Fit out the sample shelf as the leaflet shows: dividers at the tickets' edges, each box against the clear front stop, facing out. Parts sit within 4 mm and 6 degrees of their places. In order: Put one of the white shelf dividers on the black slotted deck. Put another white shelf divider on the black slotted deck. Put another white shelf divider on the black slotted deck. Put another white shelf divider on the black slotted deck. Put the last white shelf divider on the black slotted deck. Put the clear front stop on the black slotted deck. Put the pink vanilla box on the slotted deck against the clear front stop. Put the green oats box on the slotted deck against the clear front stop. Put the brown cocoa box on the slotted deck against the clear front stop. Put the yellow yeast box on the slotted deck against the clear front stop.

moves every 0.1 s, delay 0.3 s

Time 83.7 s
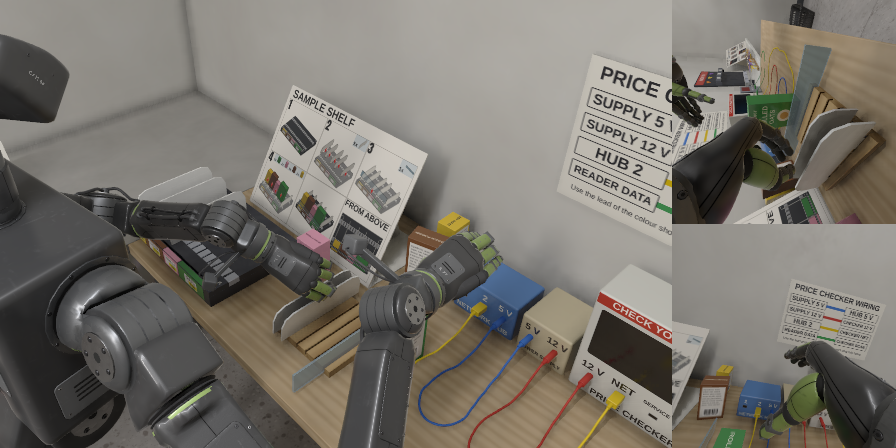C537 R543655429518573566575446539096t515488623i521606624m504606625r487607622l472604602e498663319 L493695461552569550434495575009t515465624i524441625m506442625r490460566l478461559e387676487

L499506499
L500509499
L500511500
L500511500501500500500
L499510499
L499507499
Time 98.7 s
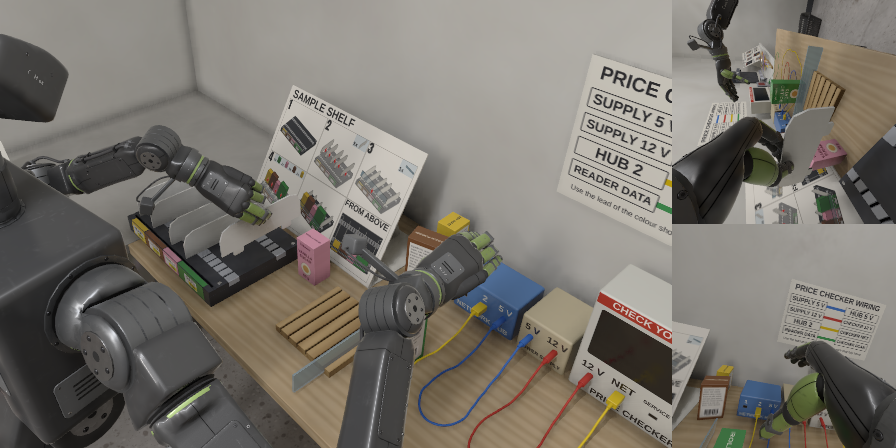C537 R543655429518573566575446539096t515488623i521606624m504606625r487607622l472604602e498663319 L460675491557569545436503577000t515460624i524446625m506447625r490458556l478458551e348667499

L498529501
L499518499
L499509499
L499503499
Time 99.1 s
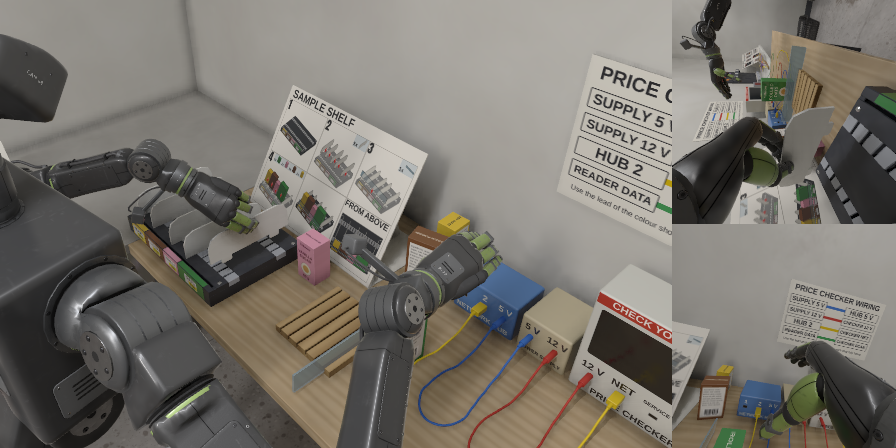C537 R543655429518573566575446539096t515488623i521606624m504606625r487607622l472604602e498663319 L456688495558569544436504577000t515460624i524446625m506447625r490458556l478458551e341671496

hold
hold
hold
hold
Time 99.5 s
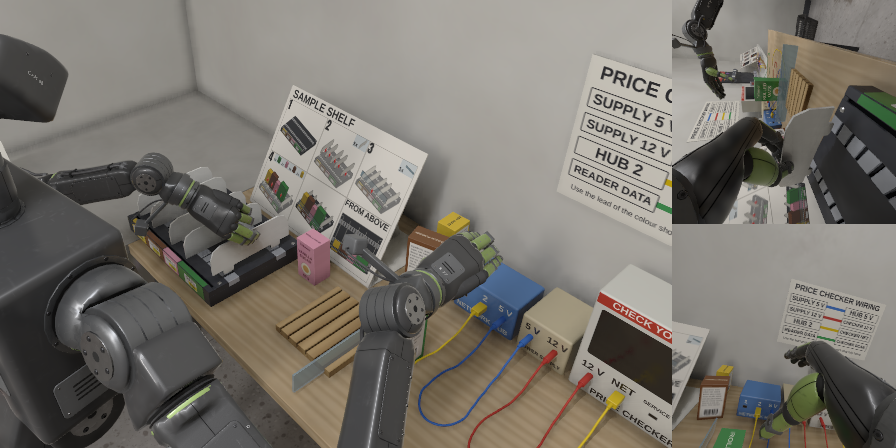C537 R543655429518573566575446539096t515488623i521606624m504606625r487607622l472604602e498663319 L456692495558569544436504577000t515460624i524446625m506447625r490458556l478458551e341672495

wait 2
L498499500500501500500
L498500500501501500500
L498501501502502500500
L498501500502502500500
L498501500
L499502500501501500500
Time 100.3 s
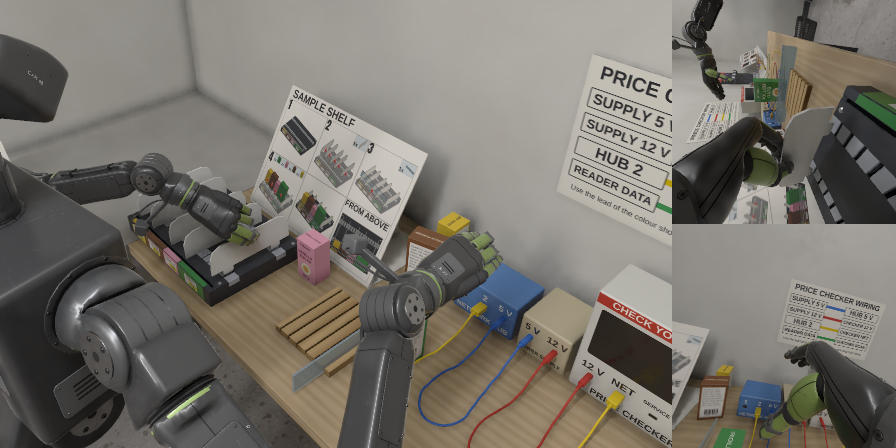C537 R543655429518573566575446539096t515488623i521606624m504606625r487607622l472604602e498663319 L456693495558568544437503578000t515460624i524446625m506447625r490458556l478458551e341671495

L499503500
L499504500
L499507500
L499507499
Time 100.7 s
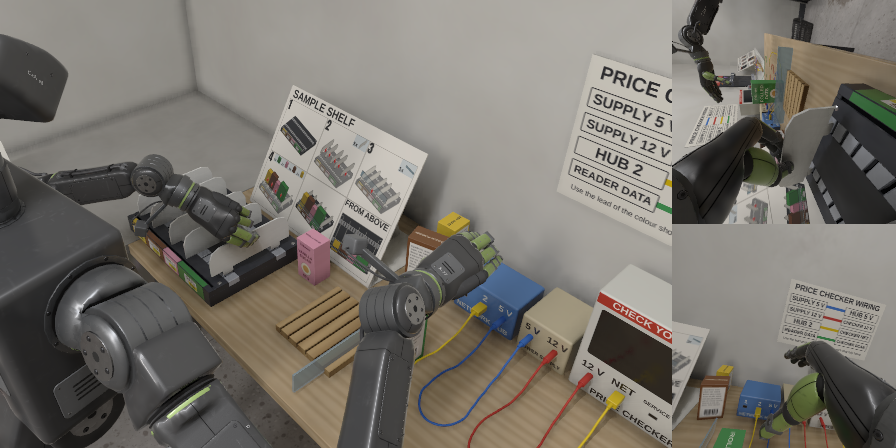C537 R543655429518573566575446539096t515488623i521606624m504606625r487607622l472604602e498663319 L456694495559568544439501579000t515460624i524446625m506447625r490458556l478458551e340671495

L498506499
L499504500
L499501500
hold
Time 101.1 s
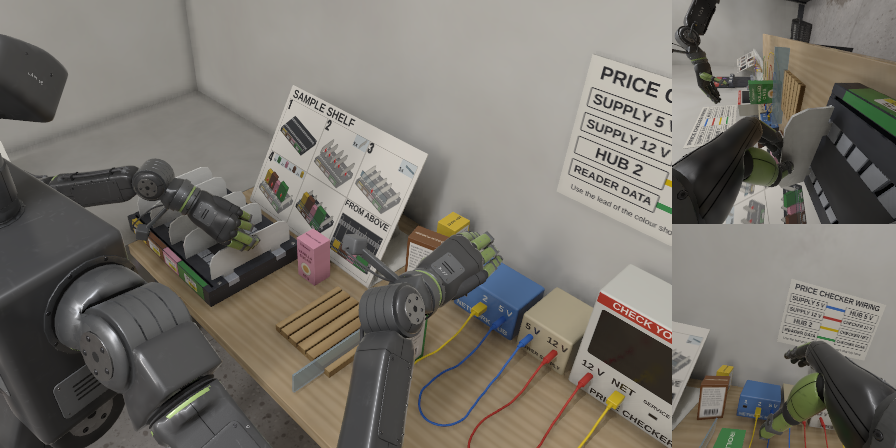C537 R543655429518573566575446539096t515488623i521606624m504606625r487607622l472604602e498663319 L456697495559568544439501579000t515460624i524446625m506447625r490458556l478458551e340672494

hold
Lt501494498i499503499m500504498
L499499500t501500500i500501500m500501500
Lt500502500i500498500m500498500
L499497500t500504500i500496500m500495500
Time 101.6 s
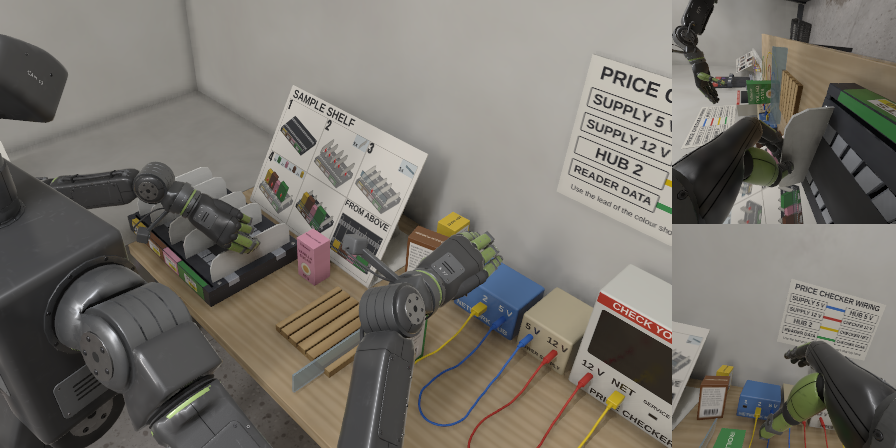C537 R543655429518573566575446539096t515488623i521606624m504606625r487607622l472604602e498663319 L456697495559568544439501579000t515460624i524446625m506447625r490458556l478458551e340672494

L499493500t500505500i500493500m500492500r500501502l500501501
L499486500500500500500t500505500r500503503l501503503
L499479499t500503500i500497500r500501506l501502505
L501475497t500501500m500499500r500501504
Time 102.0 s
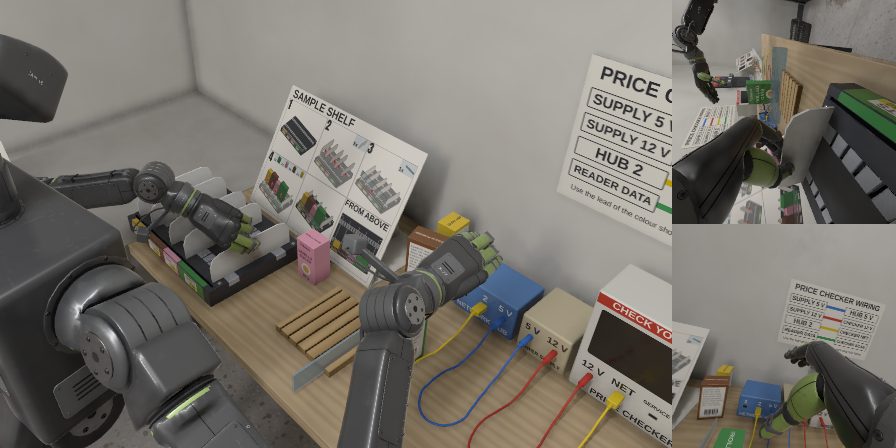C537 R543656429518573566575446539096t515488623i521606624m504606625r487607622l472604602e498663319 L456697495559568544439501579004t515463624i523444625m506444625r490458556l478458551e340672495

L510478492499500501500m500501500r500500503
L520485485498500503500r500500502l500499503
L531495478497499504500r500500502
L538503471496499505500r500500502l500500503
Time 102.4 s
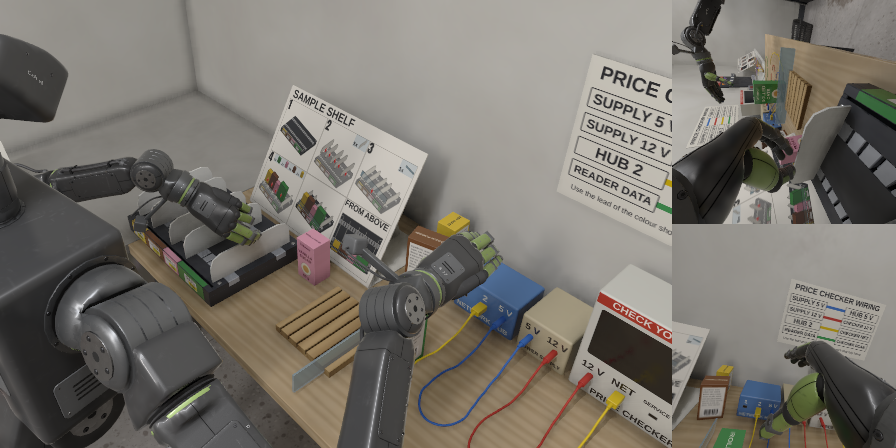C537 R543655429518573566575446539096t515488623i521606624m504606625r487607622l472604602e498663319 L457688495558568544439501579013t515467624i523439625m506439625r490460561l479461555e344670497

L541507468495499506500r500500502e555513490
L542508468496499505500r500500502
L541508468496500505500
L541507468496500505500
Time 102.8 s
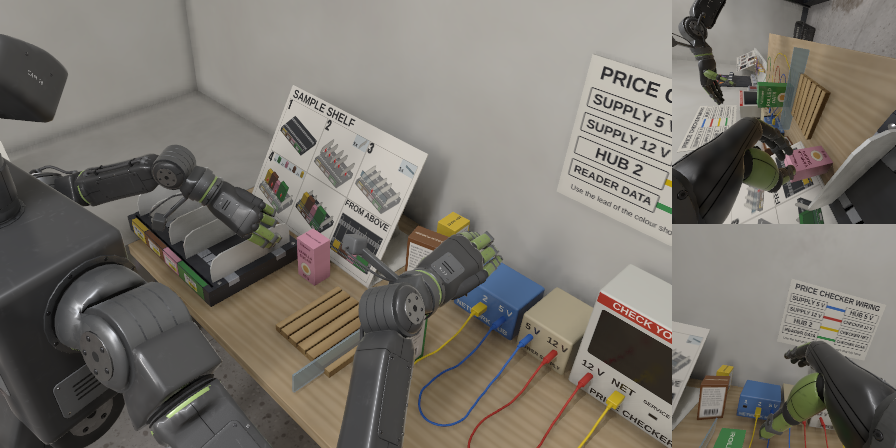C537 R543655429518573566575446539096t515488623i521606624m504606625r487607622l472604602e498663319 L472688484553575541438501579012t515467624i523439625m506440625r490460564l479460558e366674495

L541508468496499505500
L541508468495499505500
L542508468495500505500
L541508469496500505500e545486476
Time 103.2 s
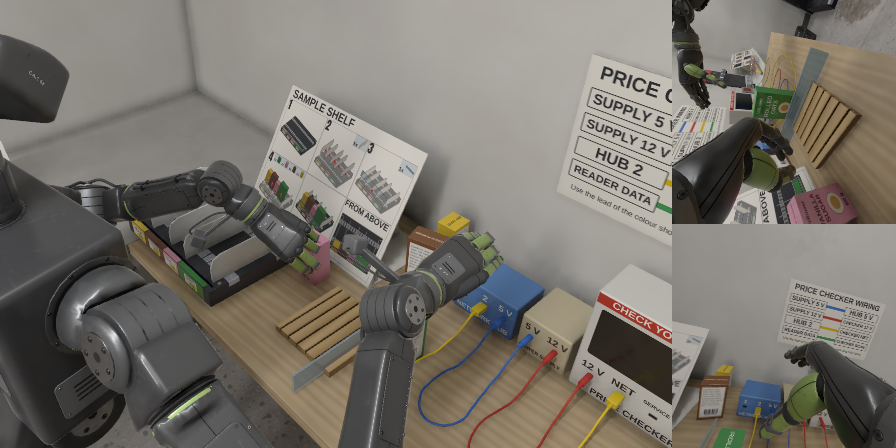C537 R543655429518573566575446539096t515488623i521606624m504606625r487607622l472604602e498663319 L490692469546581536437500578012t515467624i523439625m506440625r490460565l479460559e389675488

L537509472496499504500e540479483
L530509477497499503500e532477488
L518507486498500502500e520483492
L507504494e509491496
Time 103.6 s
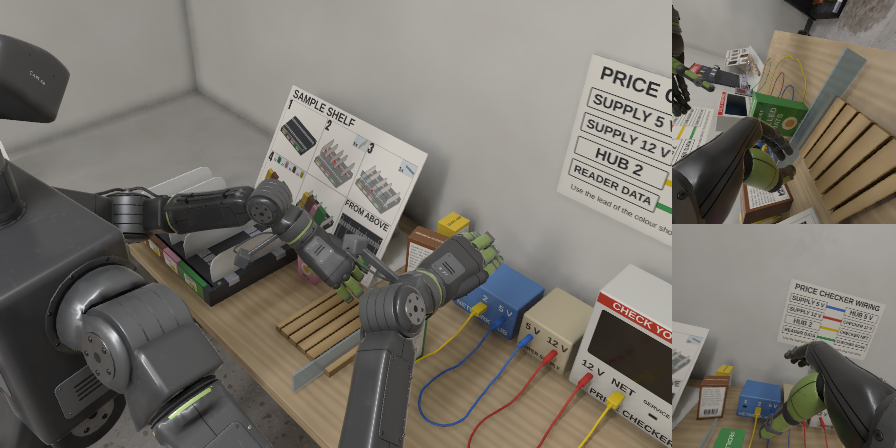C537 R543655429518573566575446539096t515488623i521606624m504606625r487607622l472604602e498663319 L509697455538587531437500577012t515467624i523439625m506440625r490460565l479460559e408668478

L501502499499500499500e503497499
L499500500
hold
Lm500499500
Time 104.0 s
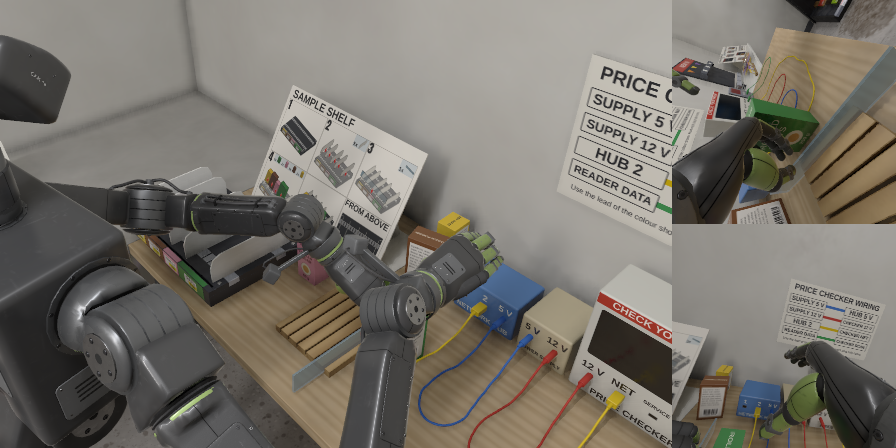C537 R543655429518573566575446539096t515488623i521606624m504606625r487607622l472604602e498663319 L516700450535589529436500577012t515467624i523439625m506440625r490460565l479460559e414664476

hold
hold
hold
hold
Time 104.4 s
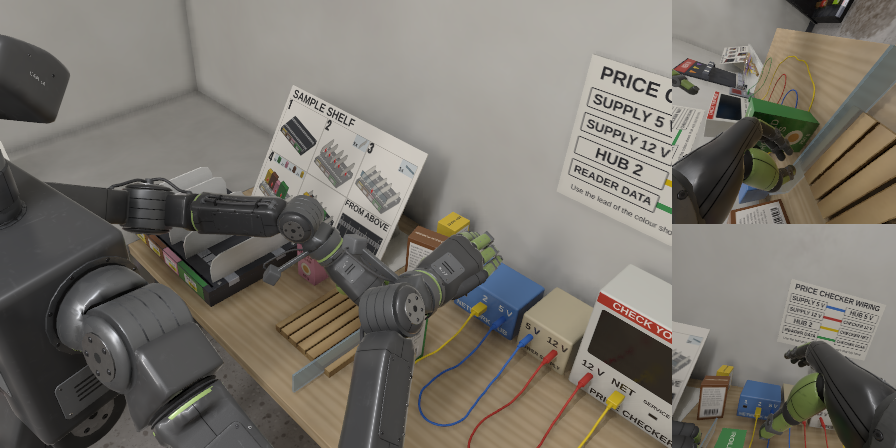C537 R543655429518573566575446539096t515488623i521606624m504606625r487607622l472604602e498663319 L516700450535589529436500577012t515467624i523439625m506440625r490460565l479460559e414664476

L499503500
L499508500e502497500
L499513499e502495502
L499516500m500500501e502495502
L499515500e502497500
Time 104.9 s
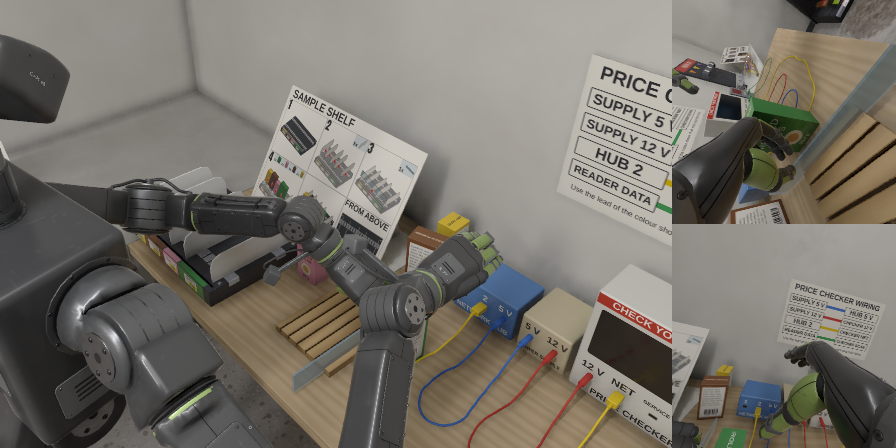C537 R543655429518573566575446539096t515488623i521606624m504606625r487607622l472604602e498663319 L516701450535589528436501577013t515467624i523439625m506440625r490460565l479460559e413664477

L499509500500500500500e502498499
L498505500
Lm500499500
L498499499
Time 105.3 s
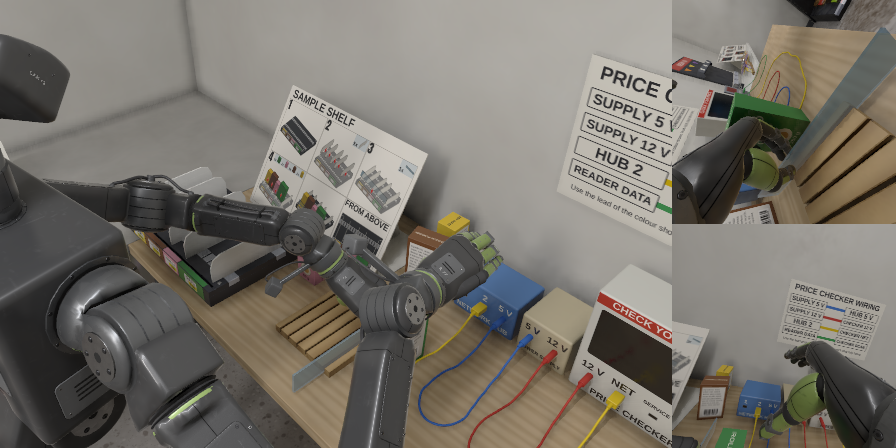C537 R543655429518573566575446539096t515488623i521606624m504606625r487607622l472604602e498663319 L517708450535589529436500577012t515467624i523439625m506440626r490460565l479460559e414662477

Lt500495500i500505500m500506499
hold
Li500505500
Lt500496500i500505500m500505500
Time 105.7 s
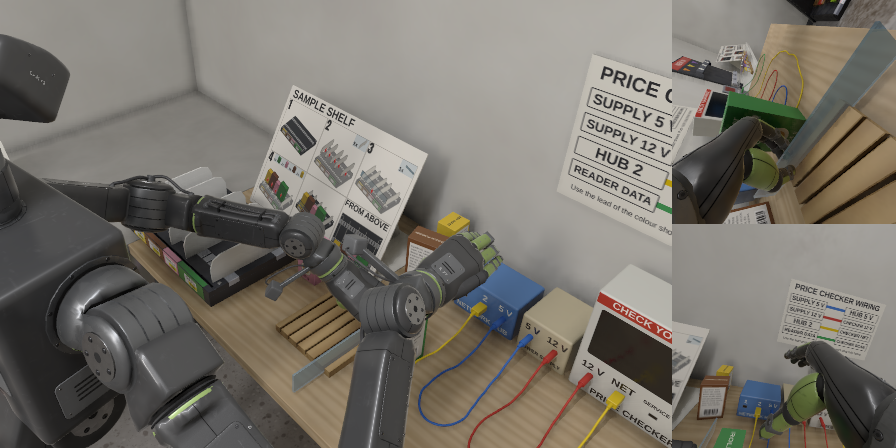C537 R543655429518573566575446539096t515488623i521606624m504606625r487607622l472604602e498663319 L517709450535589529436500577012t515467624i523439625m506440626r490460565l479460559e413662478

Li500505500
Lt500499500i500501500m500500499
Lt501494497i499501498m500501498
Lt501489496i499503498m499503498r500500497l500500497
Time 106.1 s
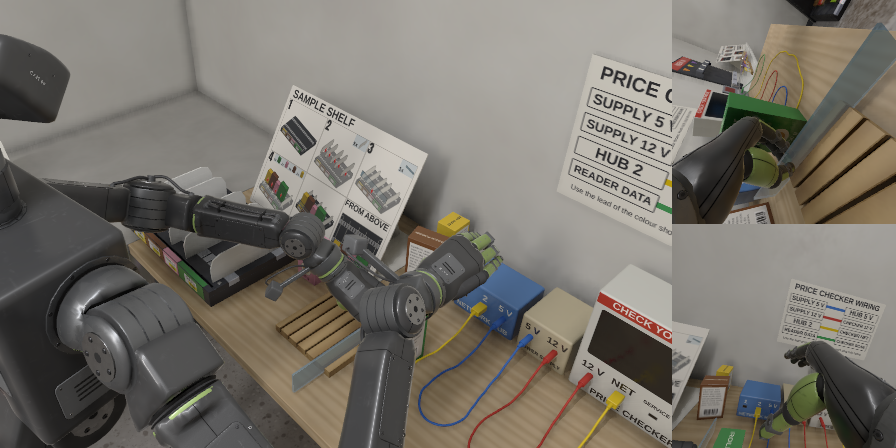C537 R543655429518573566575446539096t515488623i521606624m504606625r487607622l472604602e498663319 L517709450535589529436500577002t515463625i524446626m506446626r490460565l479460559e414662477

L499499500t501488496i499504498m499505498l501500497
Lt501490497
Li499505498r500500497l501499498
Ll500500498
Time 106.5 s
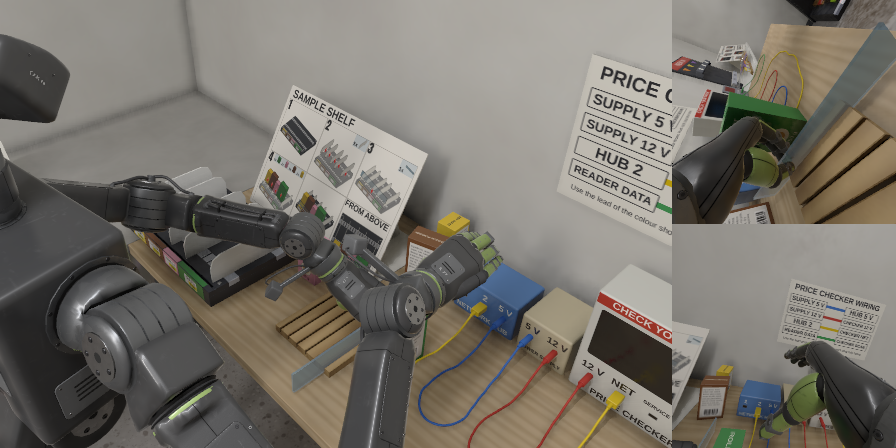C537 R543655429518573566575446539096t515488623i521606624m504606625r487607622l472604602e498663319 L517709450535589529436500577000t515461624i524446625m506446625r491460564l479460558e414662477

Lr500500497l500500498
L498497500r500500497l500500498
L498492500e503491504
L496486500500501500500r499499498l500499498e502483510
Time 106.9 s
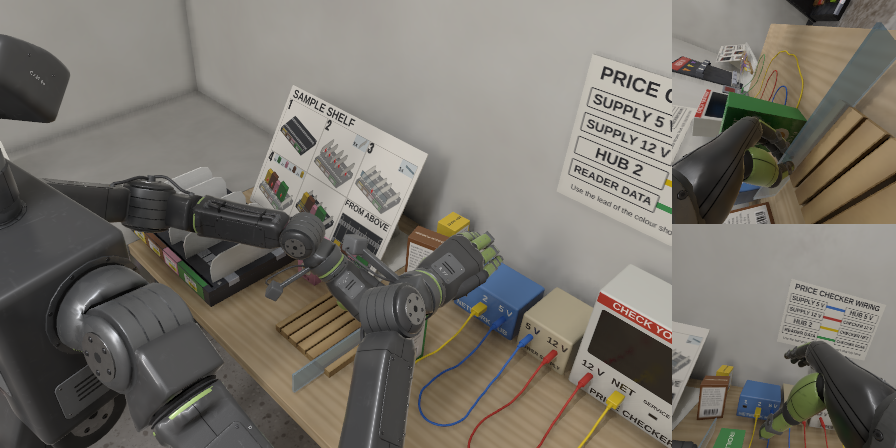C537 R543655429518573566575446539096t515488623i521606624m504606625r487607622l472604602e498663319 L517709450535589529436500577000t515461624i524446625m506446625r491460561l479460555e414662477

L486480502500504500500e496478520
L474477503500508500500e486481526
L461479505500511500500t500490497r500499499l500499499e475489529
L453485506500514500500e468495529
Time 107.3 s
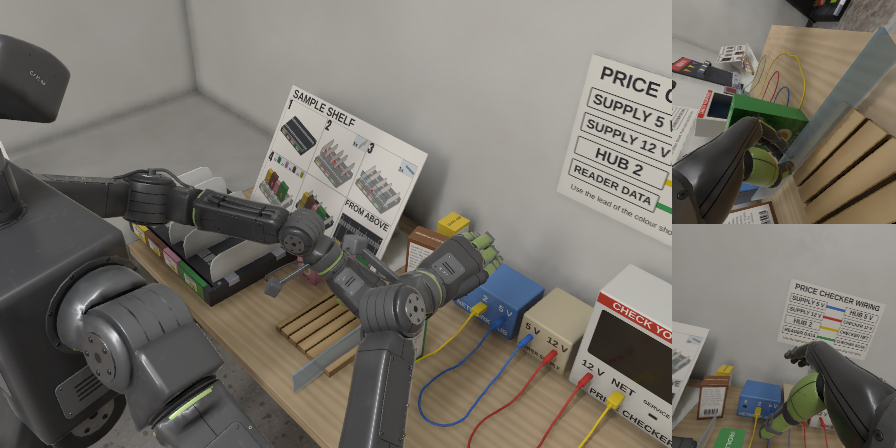C537 R543656429518573566575446539096t515488623i521606624m504606625r487607622l472604602e498663319 L516705450536589528438500578000t515461624i524446625m506446625r490460558l479459553e413656483

L448488507500516501500
L448488507499517501500r500499499l500500499e462503522
L448488507499517500500
L449489507500517500500
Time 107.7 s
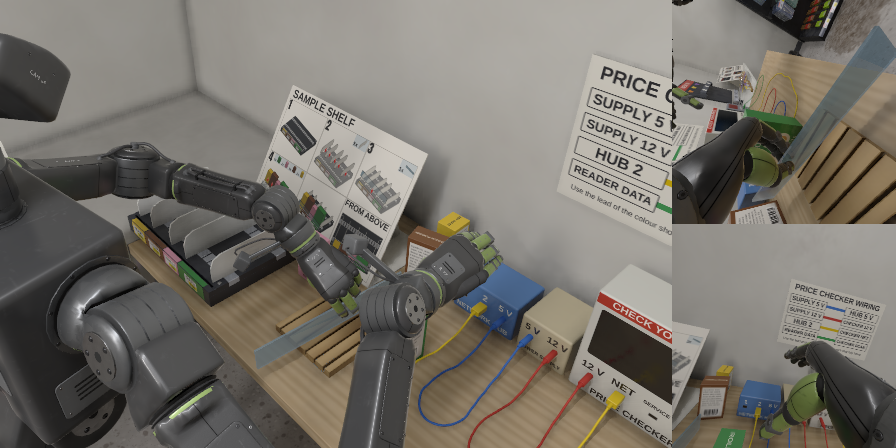C537 R543655429518573566575446539096t515488623i521606624m504606625r487607622l472604602e498663319 L499698452540589522453500588000t515461624i524446625m506446625r490459557l478458552e399653496

L448489507500517501500
L448489506500516501500
L449488507500516500500
L450489508499517500500
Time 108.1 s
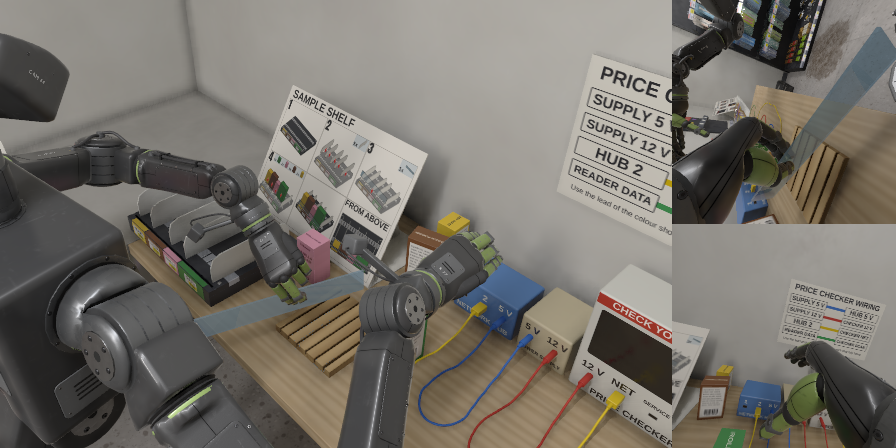C537 R543655429518573566575446539096t515488623i521606624m504606625r487607622l472604602e498663319 L477693455545589511476500597000t515461624i524446625m506446625r490458556l478458551e381653504

L452489511499517501500
L457488516500517501500
L464488523500518501500
L469488529500518501500e484490503
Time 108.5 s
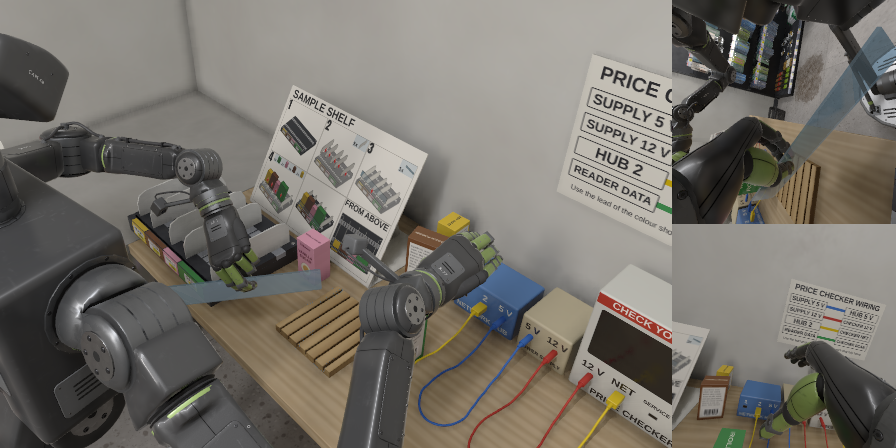C537 R543655429518573566575446539096t515488623i521606624m504606625r487607622l472604602e498663319 L455688458546589500501500600000t515461624i524446625m506446625r490458556l478458551e364651508

L473488533500518500500e488489503
L474488535500518500500e490489503
L474488535500518500500e493487503
L474488534500518500500e496486503
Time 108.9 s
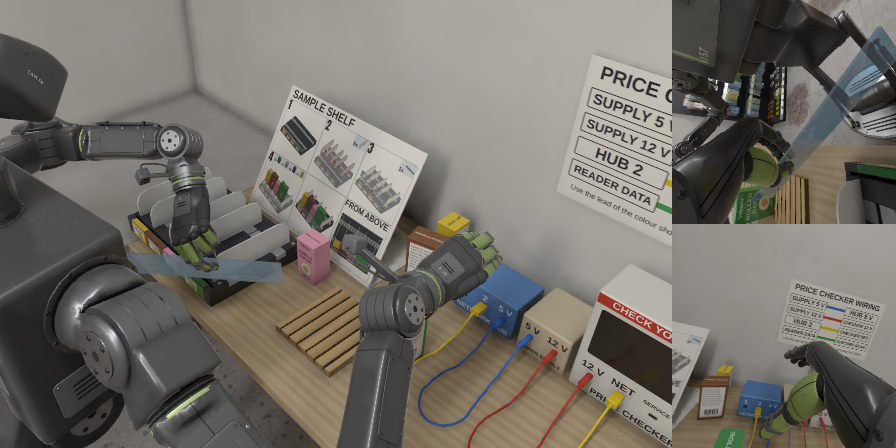C537 R543656429518573566575446539096t515488623i521606624m504606625r487607622l472604602e498663319 L440683468544589488527500596000t515461624i524446625m506446625r490458556l478458551e355647509

L474488534500518501500e499486503
L474488535500518501500
L475489533500518500500
L476492532500517500500e501488502
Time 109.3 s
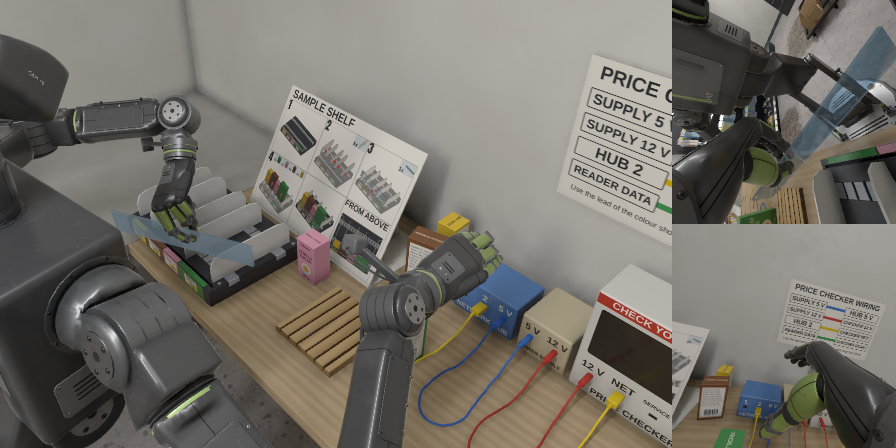C537 R543655429518573566575446539096t515488623i521606624m504606625r487607622l472604602e498663319 L428679483539589476552500586000t515461624i524446625m506446625r490458556l478458551e352642510

L480503526501514500500e501488502
L486516519501510500500e500498500
L491530510e502509499
L496539503500502501500e503514498
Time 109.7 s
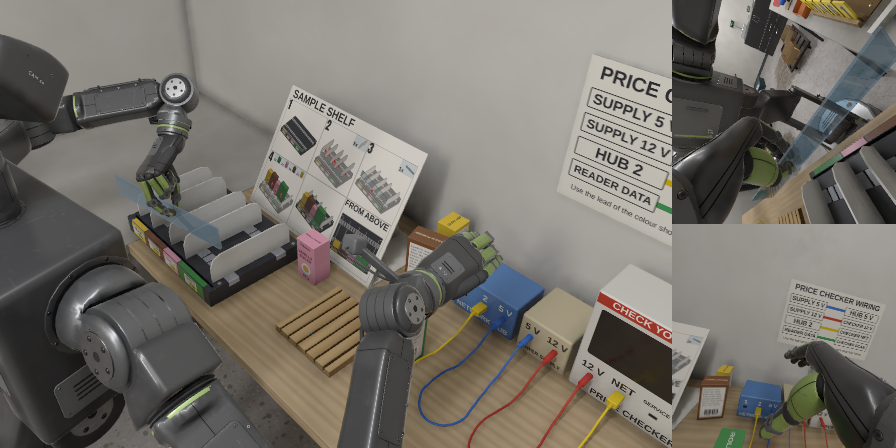C537 R543655429518573566575446539096t515488623i521606624m504606625r487607622l472604602e498663319 L418675497532589467572500570000t515461624i524446625m506446625r490458556l478458551e352637511

L498537500
L499528500
L499517500
L499509499
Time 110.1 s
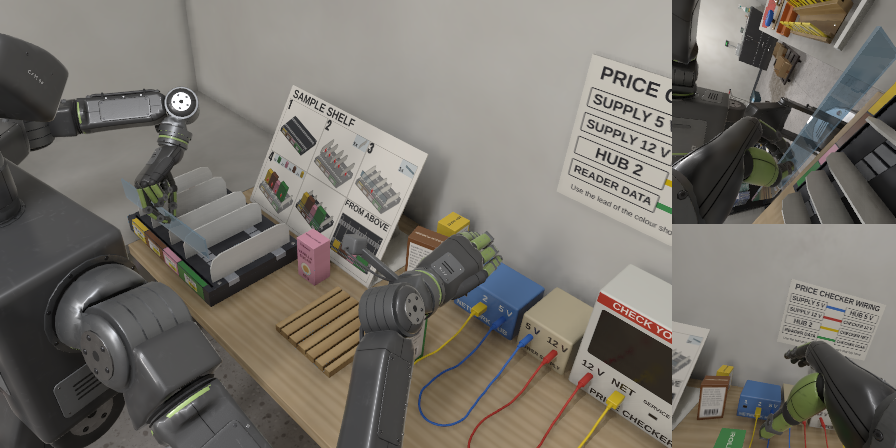C537 R543656429518573566575446539096t515488623i521606624m504606625r487607622l472604602e498663319 L415689501529589465576501564000t515461624i524446625m506446625r490458556l478458551e352642510

hold
hold
hold
hold
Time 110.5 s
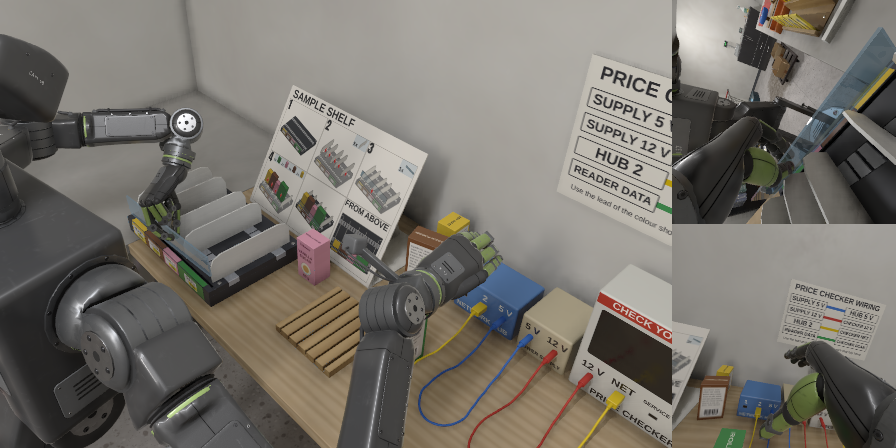C537 R543655429518573566575446539096t515488623i521606624m504606625r487607622l472604602e498663319 L415697501529589465576501564000t515461624i524446625m506446625r490458556l478458551e353645510

hold
hold
L500501500501501501500
L502503500501502503500
L503504500501502503500
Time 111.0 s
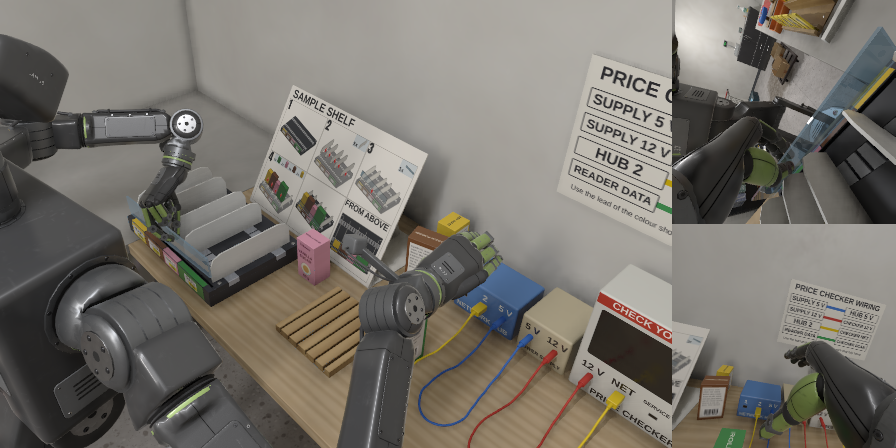C537 R543655429518573566575446539096t515488623i521606624m504606625r487607622l472604602e498663319 L415697501529589465576500564000t515461624i524446625m506446625r490458556l478458551e353645510

L502503500501501503500
hold
L499500499
hold
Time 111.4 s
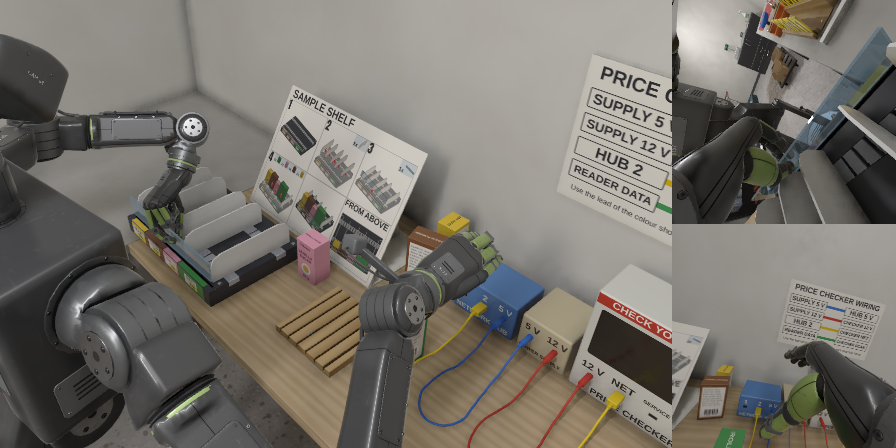C537 R543655429518573566575446539096t515488623i521606624m504606625r487607622l472604602e498663319 L416699501524591466578503563000t515461624i524446625m506446625r490458556l478458551e357645510

hold
Lt500490496m500505497r500499500
hold
hold
L500499499
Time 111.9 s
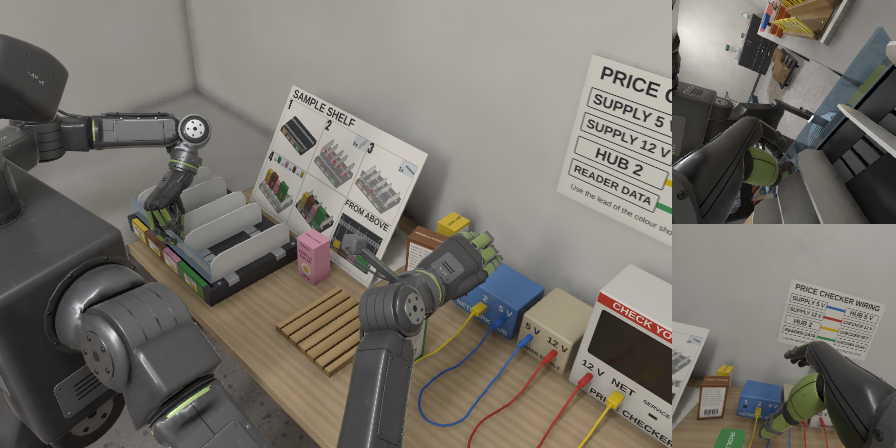C537 R543655429518573566575446539096t515488623i521606624m504606625r487607622l472604602e498663319 L416699501524591466578503563000t515461624i524446625m506446625r490458556l478458551e357645510

hold
hold
hold
hold
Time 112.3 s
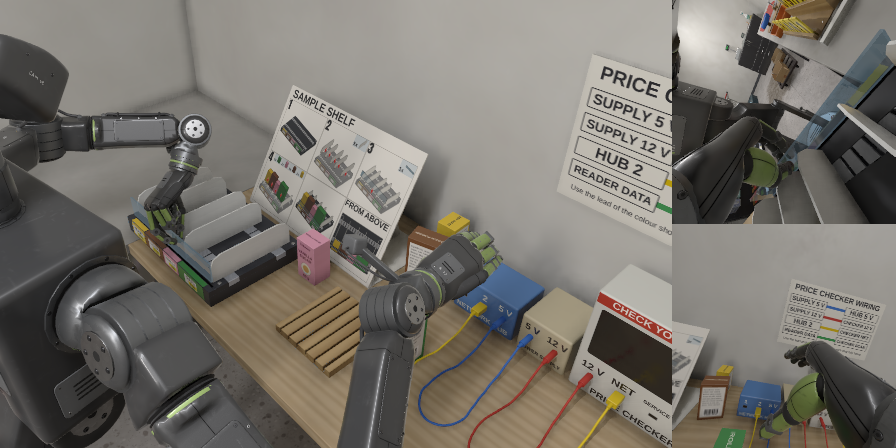C537 R543655429518573566575446539096t515488623i521606624m504606625r487607622l472604602e498663319 L417699501524591466578503563000t515461624i524446625m506447624r490457556l478458551e357645510

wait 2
L498500500502500500500
L498502500
L498504500502501500500
L498506500
L499507499
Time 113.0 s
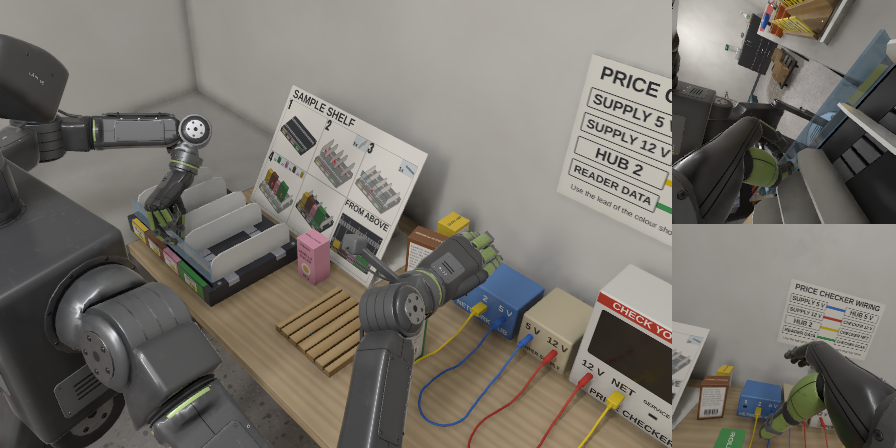C537 R543655429518573566575446539096t515488623i521606624m504606625r487607622l472604602e498663319 L416699501524591467578502563000t515461624i524446625m506447624r490457556l478458551e357645510

L499507499
L499505500
L499504500501500500500
L498504500
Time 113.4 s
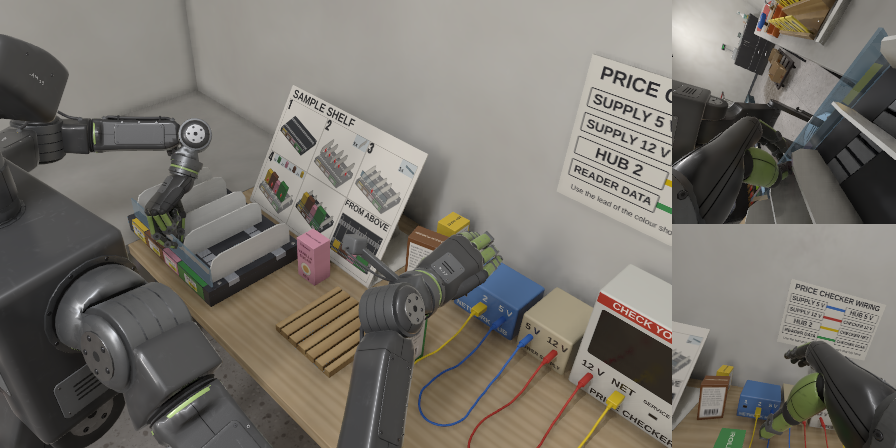C537 R543655429518573566575446539096t515488623i521606624m504606625r487607622l472604602e498663319 L416702501523592468578502562000t515461624i524446625m506447624r490457556l478458551e357647509

hold
hold
L499501500
Lt501492498i499504499m500503499
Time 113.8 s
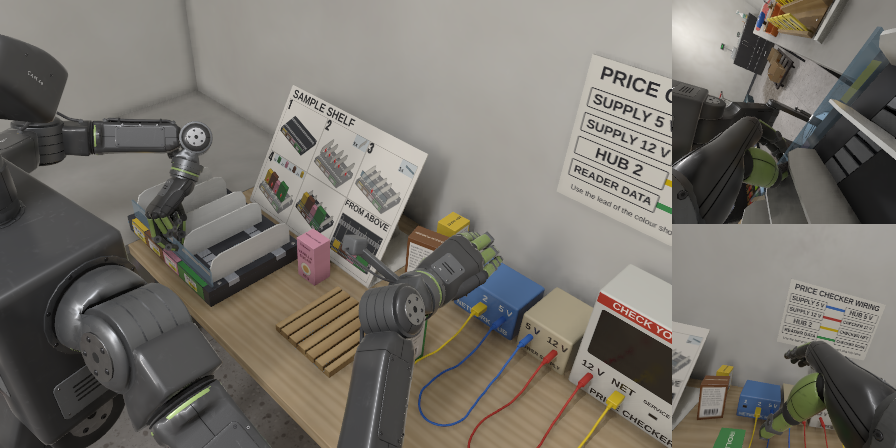C537 R543655429518573566575446539096t515488623i521606624m504606625r487607622l472604602e498663319 L416704501523592469578501562000t514461624i524446625m506447624r490457556l478458551e357647509

Lt500497500i500501500m500501500
L499500500t500501500i500499500m500499500
Lt500503500i500497500m500497500
L499498500t500504500i500496500m500496500
L499493500t500503500
L499486499i500497500m500497500r500501502l500501502
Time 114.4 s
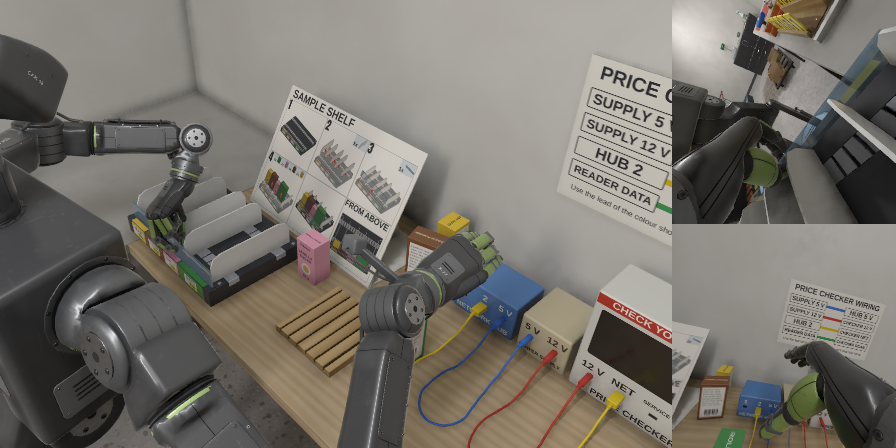C537 R543655429518573566575446539096t515488623i521606624m504606625r487607622l472604602e498663319 L416704501523592469578501562002t514462624i524445625m506446624r490457556l478458551e357647509

L499479499t501502500i500498500m500497500r500503504l500501503
L499473500i500498500m500497501r500502506l501503504
L501469500500498500500r500501504l501501505e499486503
L505469499499495499500t500506500i500494500m500494501r500500502e500481504
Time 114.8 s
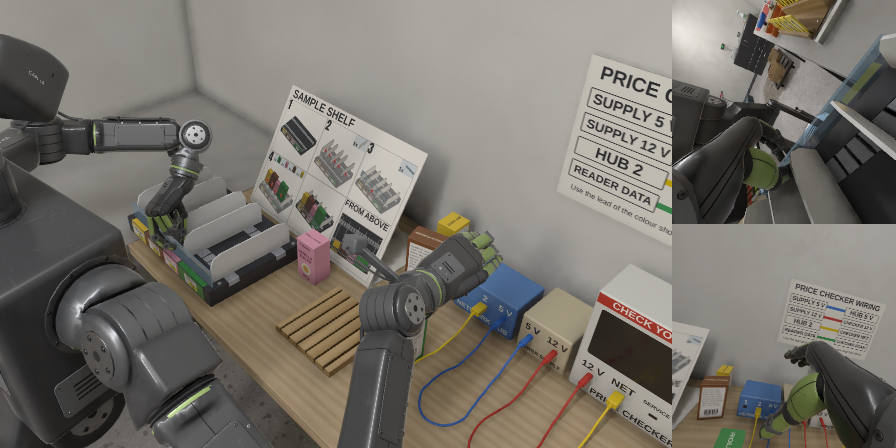C537 R543655429518573566575446539096t515488623i521606624m504606625r487607622l472604602e498663319 L416700501523592469578501562009t514466624i524441625m506442624r490458557l478459552e356645510

L512478498499491498500t500518500i500482500m500482500r500500502l500500503
L518487497500487498500t500529500i500477501m500474500r500500502
L523495497500484497500t500524500i500477500m500478500l500500502
L525498498500482496500i500486500m500486500r500500502
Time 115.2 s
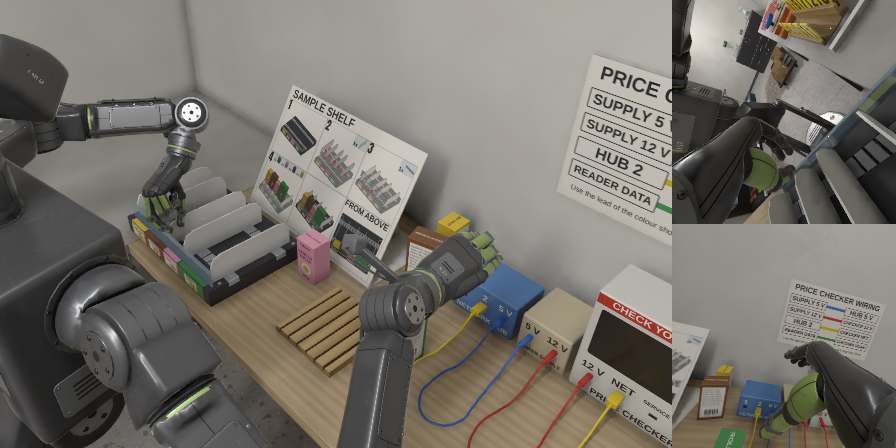C537 R543655429518573566575446539096t515488623i521606624m504606625r487607622l472604602e498663319 L418687501526592470575501566018t515469624i524437625m506437625r490460562l479461557e356639511

L524500497500482496500r500500502
L525500496500482496500
L525499496500482496500e502501500
L525499497500482496500
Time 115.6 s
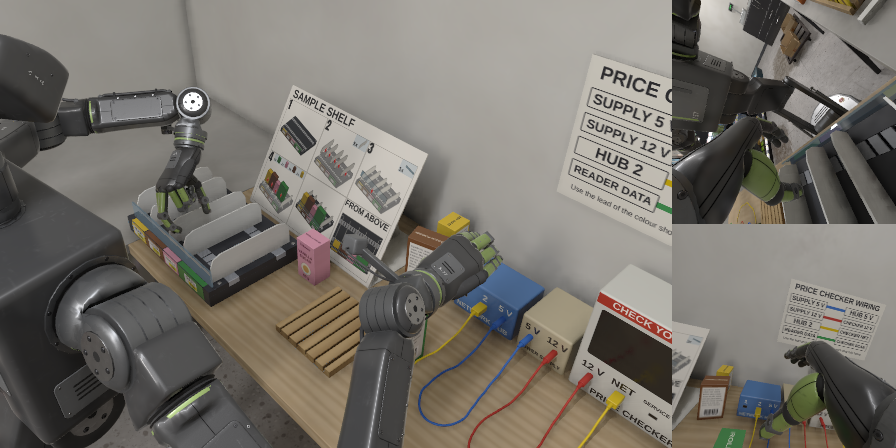C537 R543655429518573566575446539096t515488623i521606624m504606625r487607622l472604602e498663319 L430685500536590478556498583069t515495624i524412626m506411626r490460565l478461559e358640511

L525499497500482495500
L525500496500482495500
L525500496501482496500
L525500496500482496500
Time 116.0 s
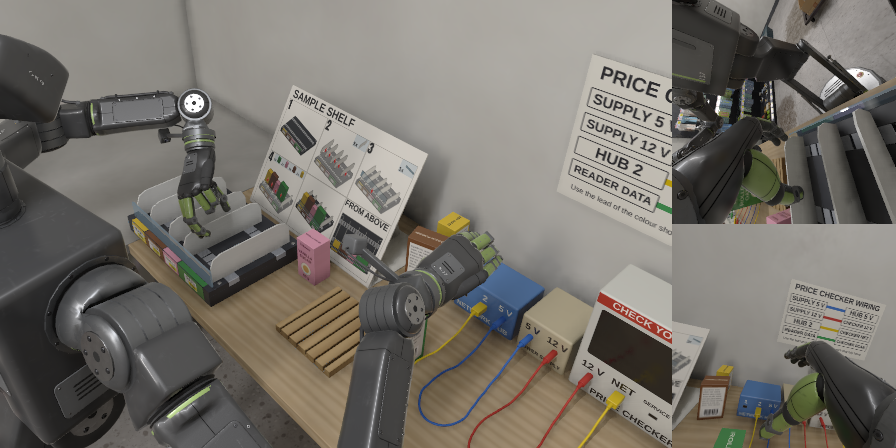C537 R543655429518573566575446539096t515488623i521606624m504606625r487607622l472604602e498663319 L442685499546588489531496595071t515496624i524411626m506410626r490460566l478461559e358641511

L525499497500482496500
L525499497500482496500e504500500
L525499496500483495500
L525499496501483495500
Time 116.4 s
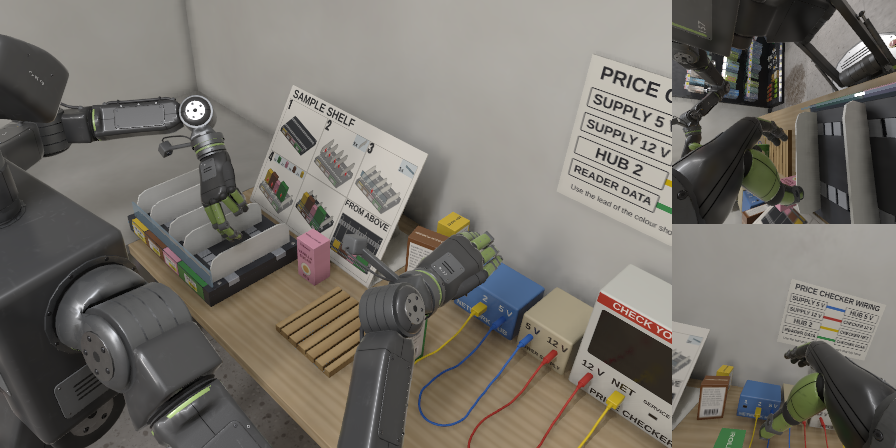C537 R543655429518573566575446539096t515488623i521606624m504606625r487607622l472604602e498663319 L454686498552585503504495600071t515496624i524411626m506410626r490460566l478461559e360643510

L525500496501482496500
L526499496500482496500
L526499496500482496500
L526500497501482496500
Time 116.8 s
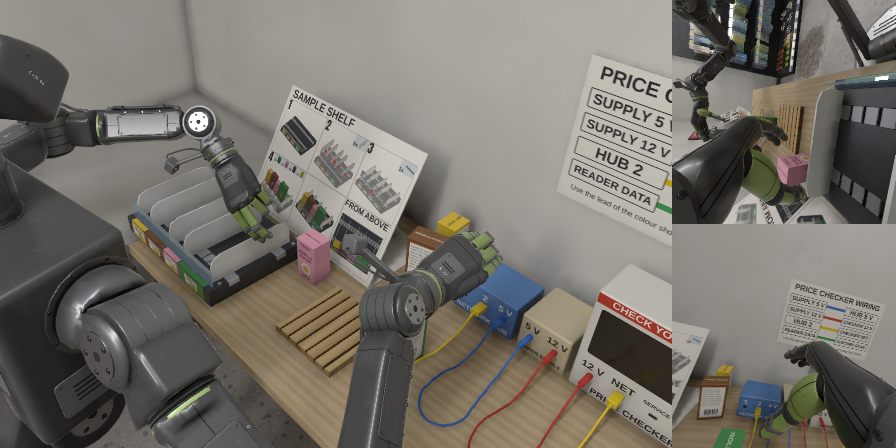C537 R543655429518573566575446539096t515488623i521606624m504606625r487607622l472604602e498663319 L466686497554582518476495597071t515496624i524411626m506410626r490460566l478461559e363643510

L526500496501482496500e519494499
L525500496500482496500e521495498
L523501497500484496500e519499497
L519503498501487497500
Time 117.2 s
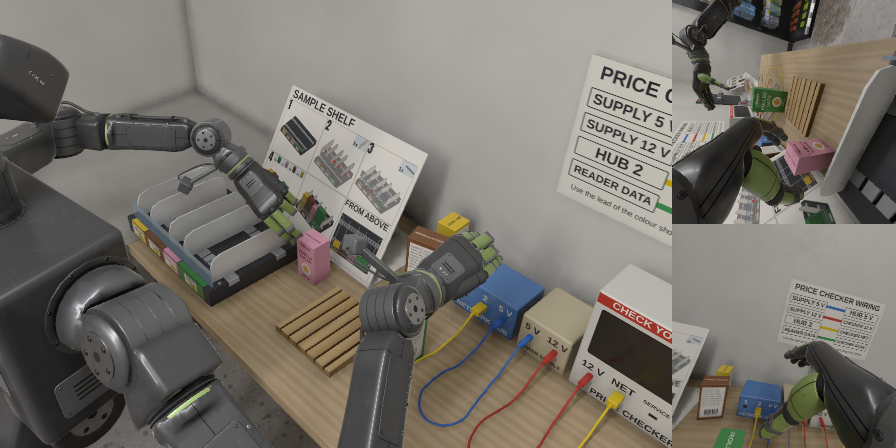C537 R543655429518573566575446539096t515488623i521606624m504606625r487607622l472604602e498663319 L478686496551579533450497587071t515496624i524411626m506410626r490460566l478461559e370642510

L511503499501492498500
L504503499500496499500
L500502500
hold
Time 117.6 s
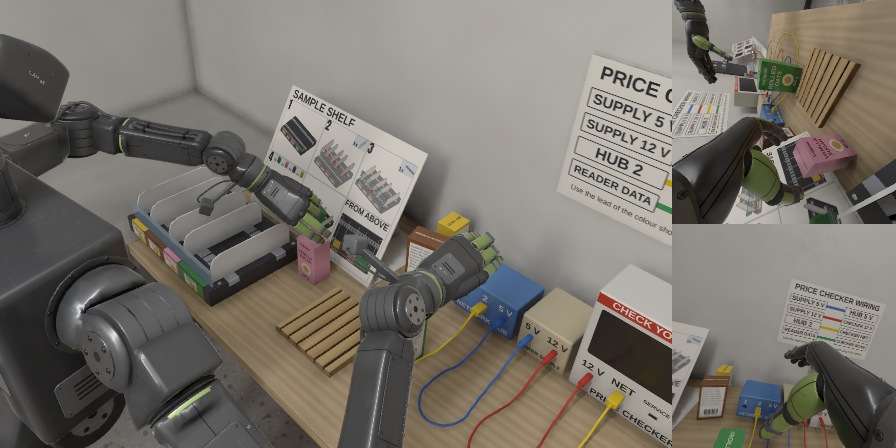C537 R543656429518573566575446539096t515488623i521606624m504606625r487607622l472604602e498663319 L488687495547577543433499574071t515496624i524411626m506410626r490460566l478461559e377643508

hold
hold
hold
hold
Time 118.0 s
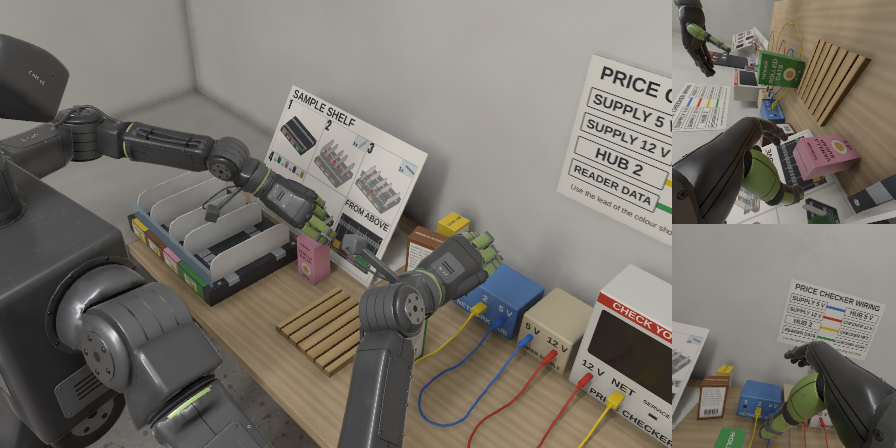C537 R543655429518573566575446539096t515488623i521606624m504606625r487607622l472604602e498663319 L489688495546577544431500572071t515496624i524411626m506410626r490460566l478461559e377643508

hold
hold
hold
L498498500
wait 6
L498502500
L499506500500500499500
L499511501
L499515501t500496500i500503500m500504500
L499517500t500495501i500501500m500502500
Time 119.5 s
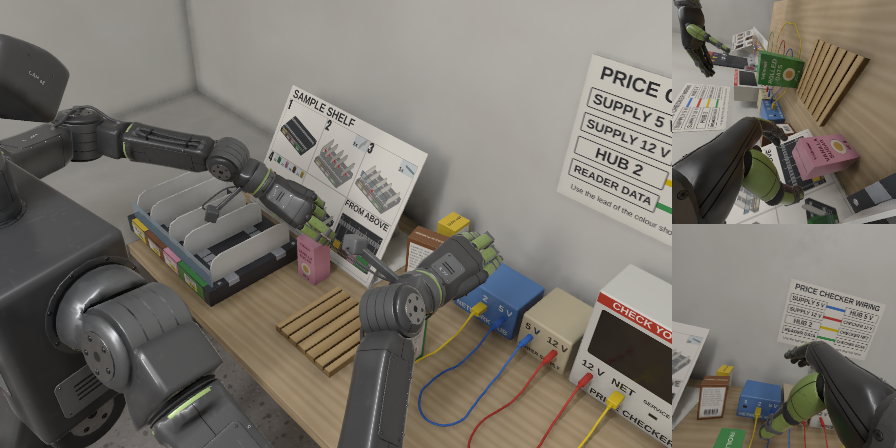C537 R543655429518573566575446539096t515488623i521606624m504606625r487607622l472604602e498663319 L489689496546577544431500572071t515496624i524411626m506410626r490460566l478461559e377644508

L499516499t500496500i500503500m500503500
L498512499t500495500m500502500
L498508500t501489499i500505500m500506499r500500498l501500498
Lt500498500i500501500m500502500r500500501l501500500
